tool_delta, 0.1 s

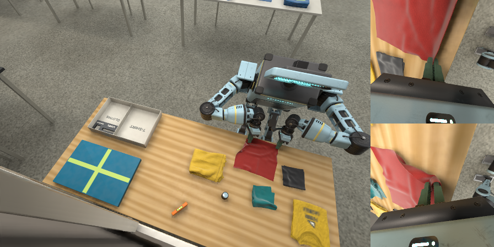R 410 1108 571, -8 93 -37, -1 37 93, 10. L 587 1108 522, -16 92 -36, 30 39 87, 2. Base. Camera 1136, -2 84 54, 100 2 0

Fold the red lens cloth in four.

R508502503493498493510 L500501500500501500499 B500500500
